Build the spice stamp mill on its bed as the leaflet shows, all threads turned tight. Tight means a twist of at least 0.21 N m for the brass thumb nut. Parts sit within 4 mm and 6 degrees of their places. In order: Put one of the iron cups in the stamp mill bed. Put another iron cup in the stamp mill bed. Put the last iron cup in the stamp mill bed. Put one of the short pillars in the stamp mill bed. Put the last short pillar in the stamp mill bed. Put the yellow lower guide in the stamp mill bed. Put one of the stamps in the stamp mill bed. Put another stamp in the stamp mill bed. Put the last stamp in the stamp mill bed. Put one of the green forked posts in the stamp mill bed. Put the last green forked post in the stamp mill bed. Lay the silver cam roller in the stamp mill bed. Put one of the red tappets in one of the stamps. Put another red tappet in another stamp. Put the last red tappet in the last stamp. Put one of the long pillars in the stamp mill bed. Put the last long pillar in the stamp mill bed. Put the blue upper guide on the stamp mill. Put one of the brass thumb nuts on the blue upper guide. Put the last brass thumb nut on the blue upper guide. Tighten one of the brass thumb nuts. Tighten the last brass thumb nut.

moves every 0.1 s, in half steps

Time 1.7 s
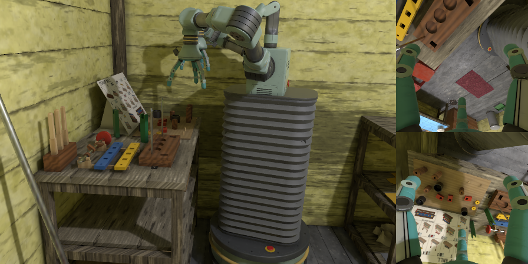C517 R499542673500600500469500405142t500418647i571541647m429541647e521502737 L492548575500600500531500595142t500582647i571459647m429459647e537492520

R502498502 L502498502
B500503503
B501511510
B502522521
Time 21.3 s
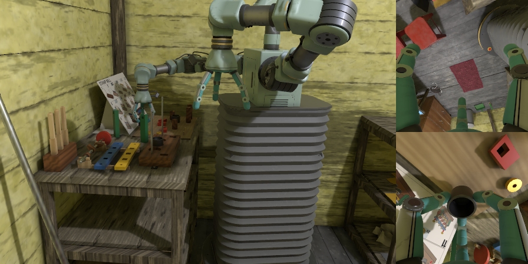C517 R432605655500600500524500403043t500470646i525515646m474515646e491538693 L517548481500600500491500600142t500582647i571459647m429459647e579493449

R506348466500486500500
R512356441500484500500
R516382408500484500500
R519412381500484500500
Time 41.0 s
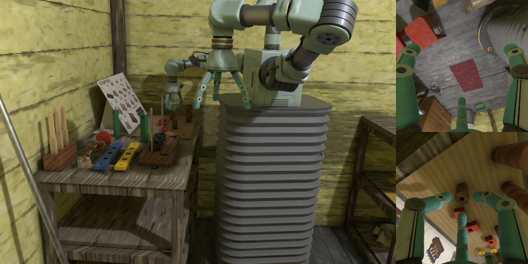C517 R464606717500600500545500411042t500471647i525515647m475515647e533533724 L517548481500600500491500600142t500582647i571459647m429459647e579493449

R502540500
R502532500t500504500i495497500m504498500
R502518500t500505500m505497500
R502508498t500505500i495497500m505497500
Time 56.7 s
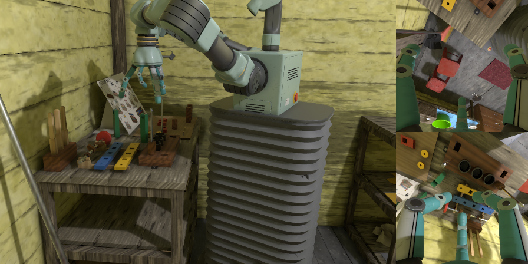C517 R452553594500600500485500401042t500471646i525514646m475515646e511503635 L460549506501600500551500586142t500582647i571459647m429459647e492492443

R506496499500500500500 B501512468
B500507481
hold
hold
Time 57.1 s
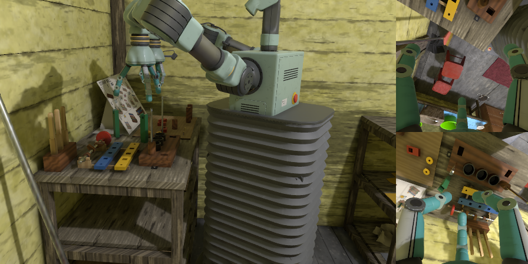C517 R454553599500600500479500402042t500471647i525514646m475515646e514503636 L455549510500600500557500582142t500582647i571459647m429459647e483492445

hold
hold
hold
R509512529
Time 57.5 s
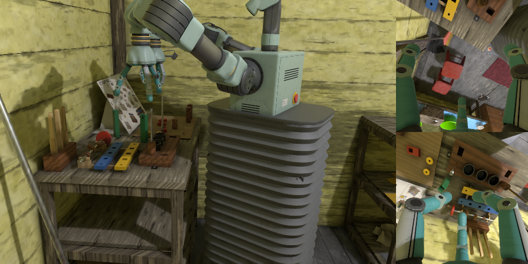C517 R454553599500600500479500402042t500471647i525514646m475515646e514503635 L455548510500600500556500583142t500582647i571459647m429459647e483492445

R519526562500502500500
R530542600500504500500
R535552620500506500500
R538558631
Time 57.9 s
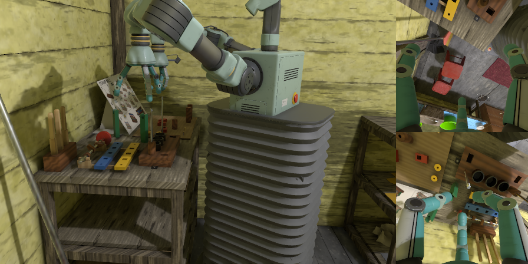C517 R457559613500600500477500403042t500471646i525514646m475515646e519507648 L455548510500600500556500583142t500582647i571459647m429459647e483492445

R538560633500506500500
R538558631
R538560631500506500500
R539562629500504500500
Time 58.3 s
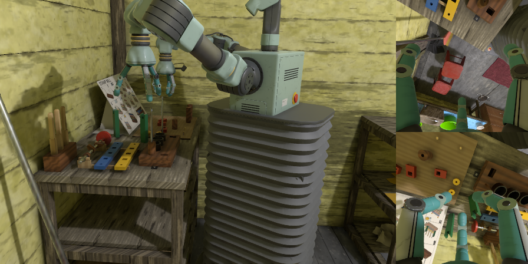C517 R463570636500600500475500403042t500471646i525514646m475515646e529513663 L455548510500600500556500583142t500582647i571459647m429459647e483493445

R537566629500506500500
R536576624
R532588614500506500500
R527604593
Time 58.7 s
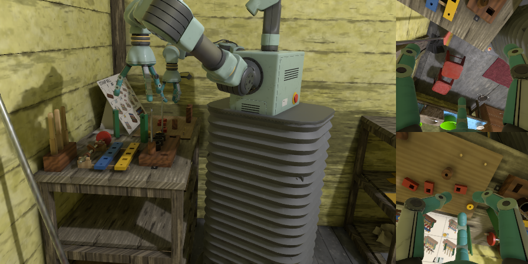C517 R469584658500600499472499404042t500471646i525514646m475515646e538522673 L455548510500600500556500583142t500582647i571459647m429459647e483493445

R520610569502506500500
R514600542
R510580521
R505548507
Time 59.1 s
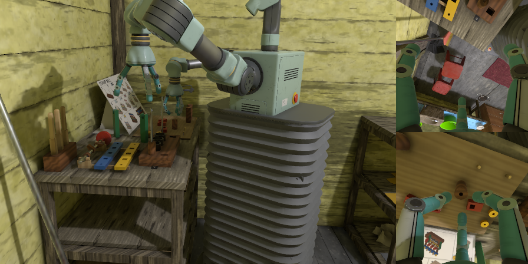C517 R471602667501600500469500405042t500471646i525514646m475515646e541533676 L455548510500600500556500583142t500582647i571459647m429459647e483493445

hold
hold
hold
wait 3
R502496498
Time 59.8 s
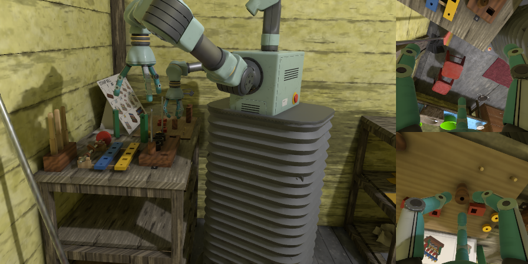C517 R471605668500600500469500405042t500471646i525514646m475515646e541535676 L455548510500600500556500583142t500582647i571459647m429459647e483493445

hold
hold
hold
R502518502498500502500
R504536501
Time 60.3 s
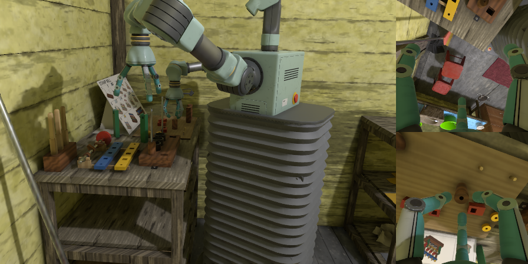C517 R471605667500600500469500405042t500471646i525514646m475515646e541535676 L455548510500600500556500583142t500582647i571459647m429459647e483493445

R504542501
R504532501t500504500i497498500m503498500
R502518500t500505500i496498500
Rt500505500i496498500m504498500
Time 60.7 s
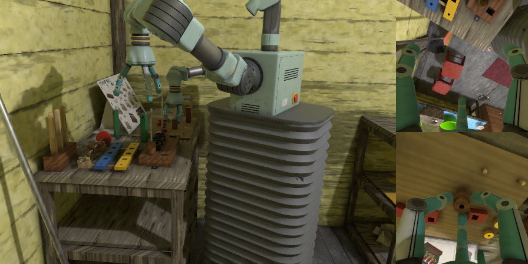C517 R471612667500600499469499405037t500475647i523513646m477514646e541539676 L455548510500600500556500583142t500582647i571459647m429459647e483493445

R502502500t500505500i496498500m504498500
Rt500505500i496498500m504498500
Rt500505500i496498500m504498500
Rt500505500i496498500m504498500
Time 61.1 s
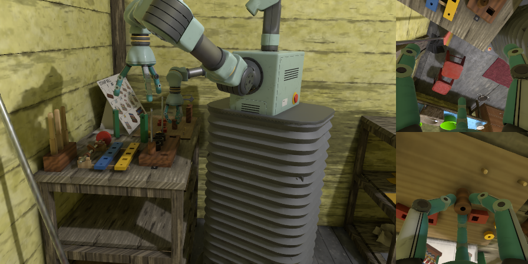C517 R471612667500600500469499405027t500480647i519511647m481512646e541540676 L455548510500600500556500583142t500582647i571459647m429459647e483493445

Rt500501500i499500500m500499500
Rt500503498i495497498m504497498
Rt500506497i491494496m508495496
Rt500509496i489493494m511494495
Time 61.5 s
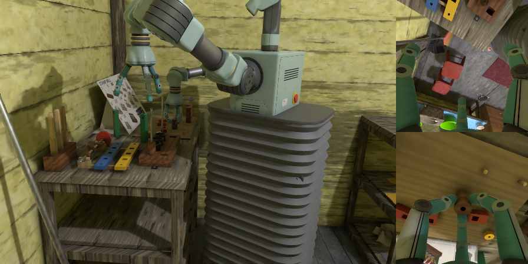C517 R471612667500600500469499405025t500481646i518511647m482510646e541540676 L455548510500600500556500583142t500582647i571459647m429459647e483493445

hold
hold
R502464500
R501430492
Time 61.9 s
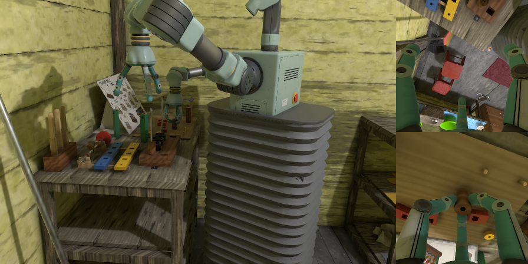C517 R471612667500600499469499405024t500482646i518510646m482510646e541539676 L455549510500600500556500583142t500582647i571459647m429459647e483493445

R496394466
R492384434500502500500
R487382405
R484386389
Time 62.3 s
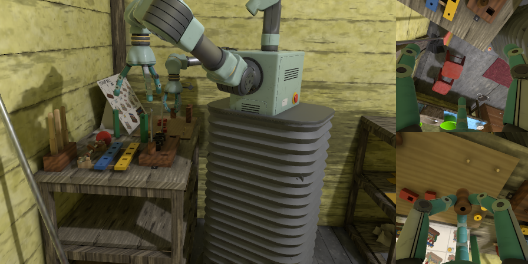C517 R470593658499600500468500405024t500482646i518510646m482510646e539528675 L455548510500600500556500583142t500582647i571459647m429459647e483493445

R483392381
R481394382
R481396382
R483396381
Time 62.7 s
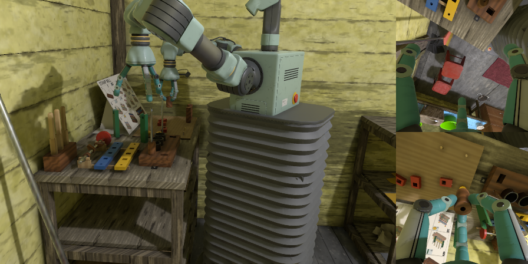C517 R466574638499600500468500405024t500482646i518510646m482510646e531516666 L455548510500600500556500583142t500582647i571459647m429459647e483493445

R483396379500502498500
R483398381
R484414389
R487436403
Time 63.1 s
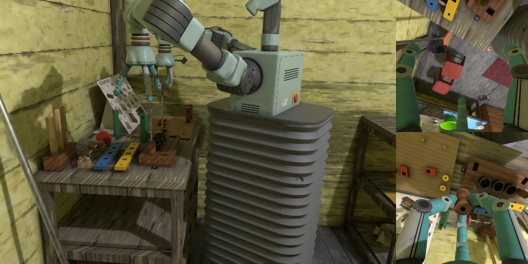C517 R463557617500600500467500405024t500482646i518510646m482510646e523505653 L455548510500600500556500583142t500582647i571459647m429459647e483493445

R492476432
R497508460
R500520486
Rm510496495
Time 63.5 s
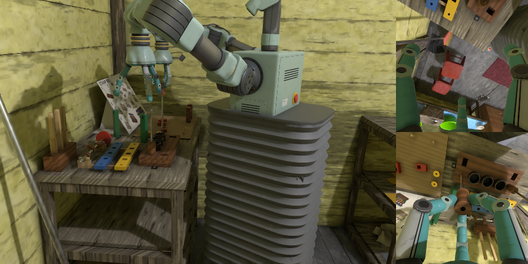C517 R461556607501600500467500405024t500482646i518510646m482510646e519504647 L455548510500600500556500583142t500582647i571459647m429459647e483492445

hold
R504498499
hold
hold
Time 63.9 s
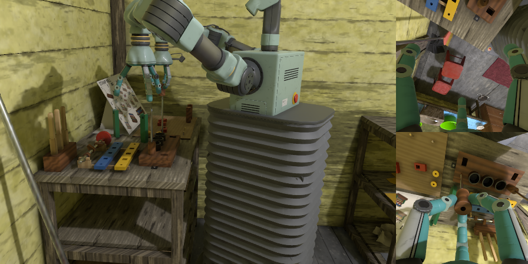C517 R461556607500600500467500405023t500482646i518510646m483511646e519504647 L455548510500600500556500583142t500582647i571459647m429459647e483493445

R505500503
R505502505
R505506505
R505510503
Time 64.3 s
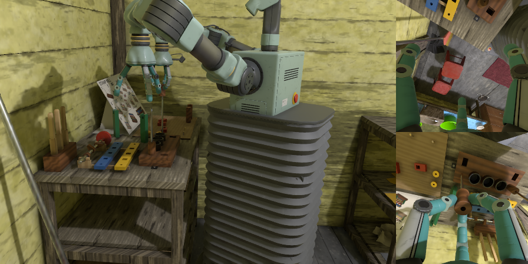C517 R461557608500600500467500405023t500482646i518510646m483511645e519505647 L455548510500600500556500583142t500582647i571459647m429459647e483493445

R504512501
R504512499
R504512499
R504512499
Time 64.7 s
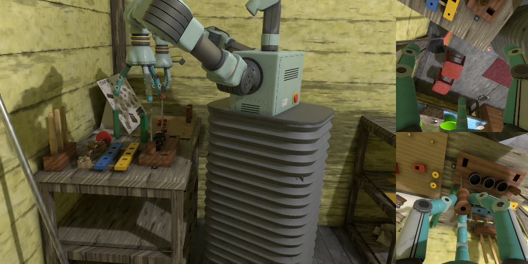C517 R461560608500600500467500405023t500482646i518510646m483511646e519506648 L455548510500600500556500583142t500582647i571459647m429459647e483493445

R504512501
R504512501
R502512502m509496497
R502508500
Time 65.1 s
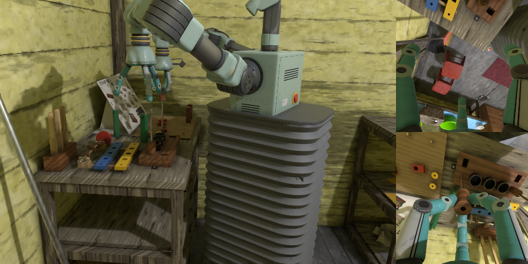C517 R462562608500600500467500405023t500482646i518510646m483511646e519508649 L455548510500600500556500583142t500582647i571459647m429459647e483493445

hold
hold
hold
R505512503489500504500
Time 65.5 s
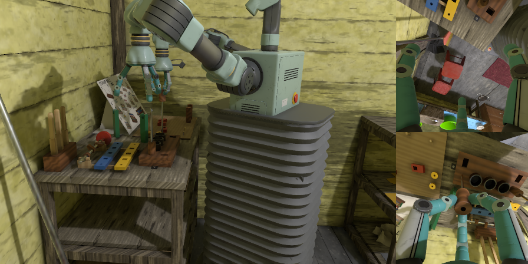C517 R461563608500600500467500405024t500482646i518510646m483511646e519508649 L455548510500600500556500583142t500582647i571459647m429459647e483493445

R505530505477500508500
R507546507466500512500
R507554507462500513500e528600564
R505558507458500516500e534614563
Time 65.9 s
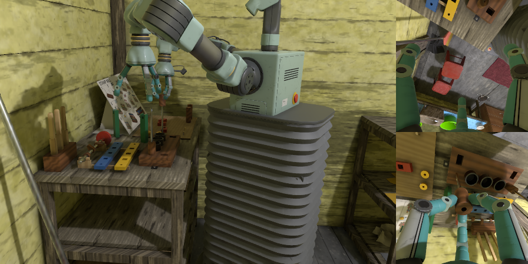C517 R462569608495599484468483407024t500482646i518511646m482511646e522520658 L455548510500600500556500583142t500582647i571459647m429459647e483493445

R505562505456500516500
R505564507454500516500m510495495
R507566507454500516500
R507576507462500513500
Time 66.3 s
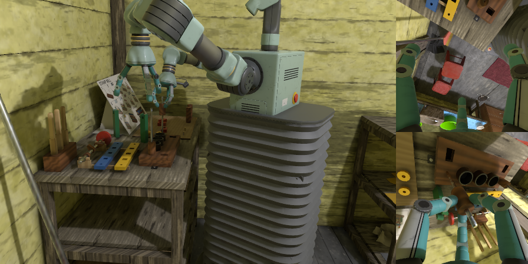C517 R462580609486590459471456415024t500483645i519512647m482511647e530540668 L455548510500600500556500583142t500582647i571459647m429459647e483493445

R505584503471500509500
R504592501483500505500t500504499i488491494m511495495
R504592499
R504582497
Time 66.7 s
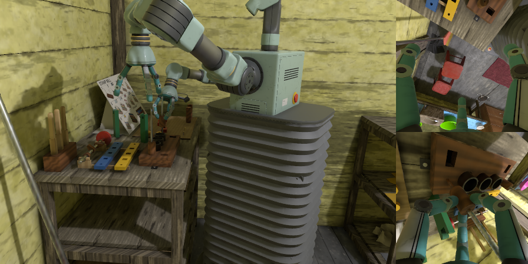C517 R462595610482583447473444421024t500485644i520513647m482512647e536555670 L455548510500600500556500583142t500582647i571459647m429459647e483493445

R504566497
R504546497
R504530497
R504516497t501503500i487490493m512496494
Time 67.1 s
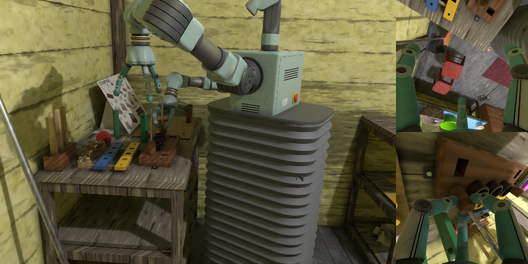C517 R462605610482583447473444422024t500485644i520513647m482512647e537561669 L455548510500600500556500583142t500582647i571459647m429459647e483493445

R504508497
hold
hold
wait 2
L501498496502498500500
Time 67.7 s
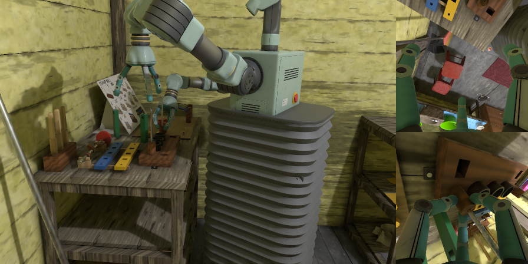C517 R462605610482583447473444422025t500483646i520513647m483512646e537561668 L455548510500600500556500583142t500582647i571459647m429459647e483493445

L501500492504496499500
L500502490506494499500
L500504488508492497500
Rt501503499i486490493m511496496 L498504486509492496500e505522485
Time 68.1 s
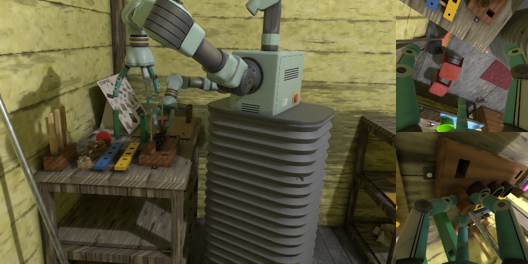C517 R462605610482583447473444422025t500483646i520513647m483512646e537561668 L455549508502600504553496585142t500582647i571459647m429459647e484496443

L497506484509490494500
L495508485511490496500
L495512485513490494500
L494516487515490493500
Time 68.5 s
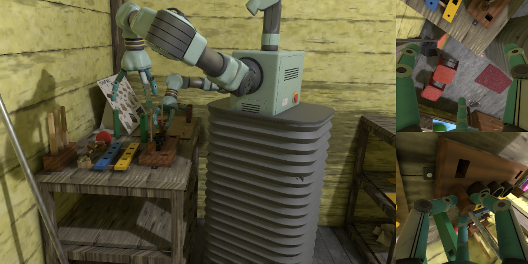C517 R462605610482583447473444422025t500483645i520513647m483512646e537561668 L454551506504599512548487587142t500582647i571459647m429459647e485502439

L494520489517492491500
L495522495517492491500
L494524501516494489500e490560488
L493526507516496489500e481566495
